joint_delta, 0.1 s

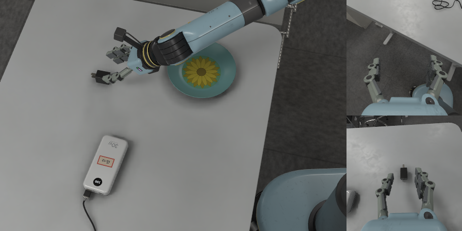R joints -1 29 73 -13 -41 -118, 456 -586 66, 52 -53 -67, -71 -70 0, 54. L joints -6 9 106 18 -58 163, 480 246 144, 65 -16 -74, -28 -96 -4, 104. Torso joints 589. Camera 744 179 1331, -25 -39 -89, -85 53 0

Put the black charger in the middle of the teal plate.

R541483415475548506500
